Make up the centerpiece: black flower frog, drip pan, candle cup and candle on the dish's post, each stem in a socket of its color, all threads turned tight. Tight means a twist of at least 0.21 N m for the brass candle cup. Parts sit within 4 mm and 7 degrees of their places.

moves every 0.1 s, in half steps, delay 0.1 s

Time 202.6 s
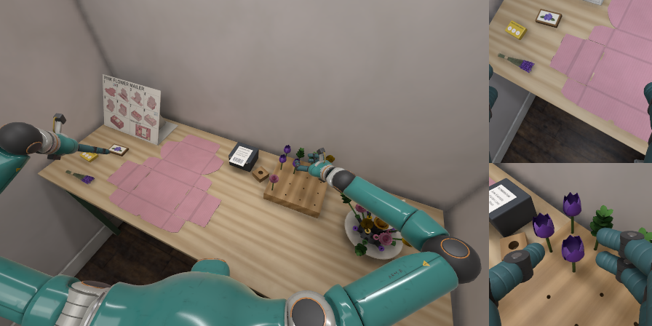C550 R557677400469550581593500536045t500469645i512530647m488530647e605626287 L365628376484576563598522498126t500575645i512426647m488426647e336621287

R499508504t500503500i500497500m500497500
R496518509t500512497i500491498m500491498
R495528514t500502500i500498500m500498500
R493532517t500510497i500491498m500491498
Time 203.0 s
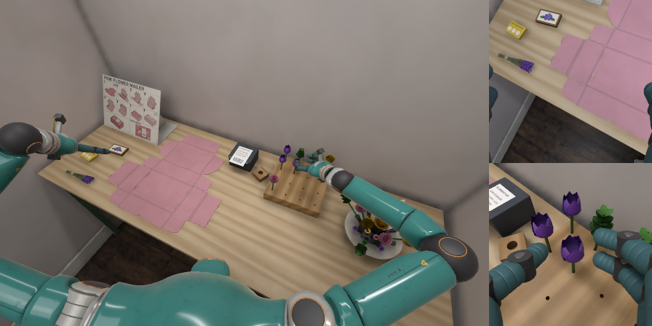C550 R557678401469550581593500536036t500473645i512526646m488526646e604627289 L365628376484576563598522498126t500575645i512426647m488426647e336621287

R492536522500502500500t500496502i500502501m500502501
R491538523
R492538522
R494534520
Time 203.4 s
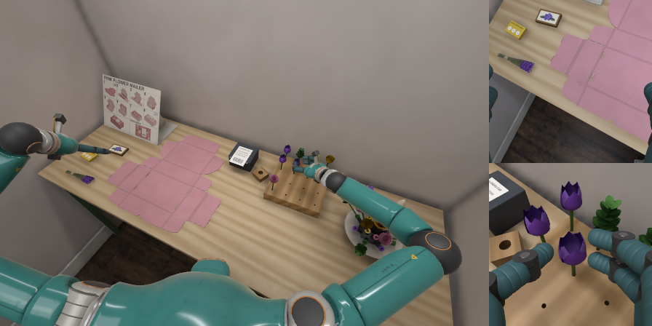C550 R555686405469550581594500535032t500475645i512524646m488524646e603633294 L365628376484576563598522498126t500575645i512426647m488426647e336621287

R494528515
R494520513
R497512508
hold
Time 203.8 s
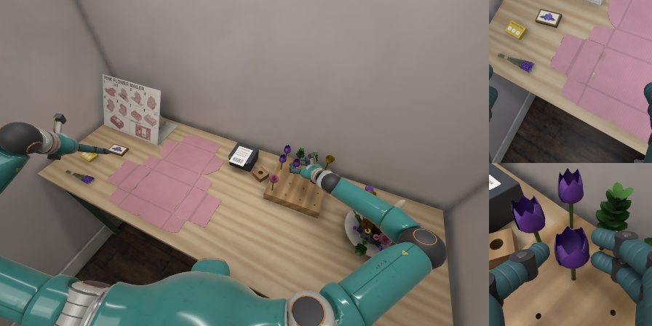C550 R553693409469550581594500535036t500473646i512526647m488526647e601638298 L365628376484576563598522498126t500575645i512426647m488426647e336621287

hold
hold
Rt500505500i500496500m500496500
Rt500506500i500495500m500495500
Rt500506500i500495500m500495500
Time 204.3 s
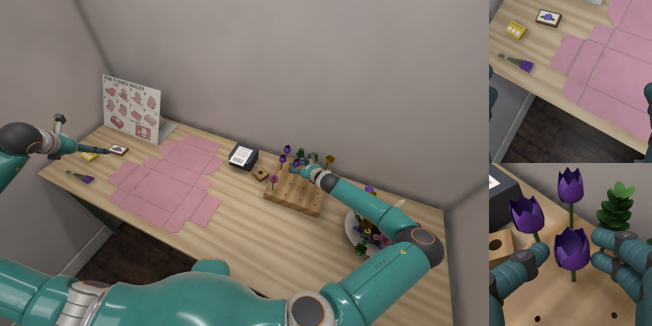C550 R553693409469550581594500535035t500474646i512525647m488525647e601639298 L365628376484576563598522498126t500575645i512426647m488426647e336621287

Rt500506500i500495500m500495500
Rt500501500i500498500m500500499
Rt500504498i500498499m500497499
R500498500
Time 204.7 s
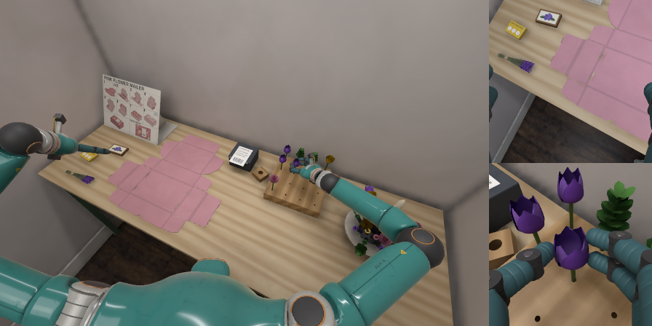C550 R553693409469550581594500535027t500478646i512521647m488522647e601639298 L365628376484576563598522498126t500575645i512426647m488426647e336621287

R500484500t500505498i500497499m500496499
R500464500t500504499
R500434500i500496499e497442498
R504414498497500501500e495428494
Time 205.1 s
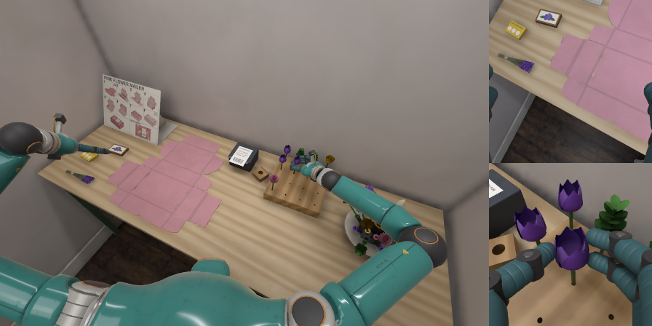C550 R554688409470550581594500535026t500479645i512521647m488522646e601636297 L365628376484576563597522498126t500575645i512426647m488426647e336621287

R529418493491506506500e498434482
R560440488488512511500e504450469
R588464478483516515500
R603472474480518518500
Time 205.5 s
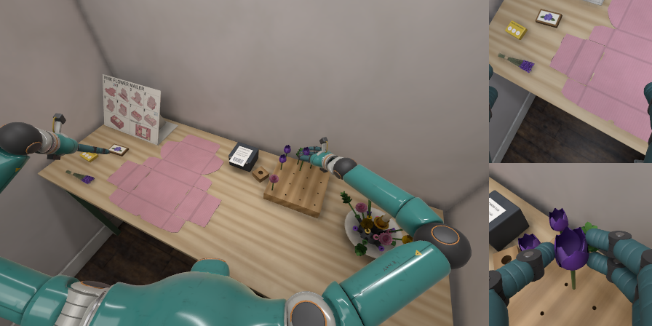C550 R562672408472553580595507529025t500479645i512521646m488521646e601623293 L365628376484576563598522498126t500575645i512426647m488426647e336620287

R608476467479522520500
R608484463479524520500
R607488462478526519500
R608494460478528519500
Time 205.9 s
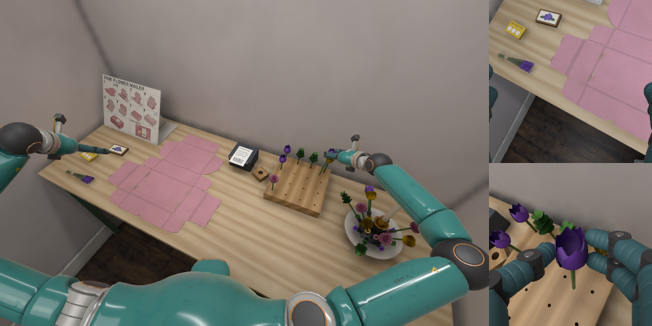C550 R586668401477562575597523510024t500479645i512521646m488521646e605621283 L365628376484576563598522498126t500575645i512426647m488426647e336620287

R606496456479530520500
R603500452479532520500
R600502450479534517500
R601504448480536515500
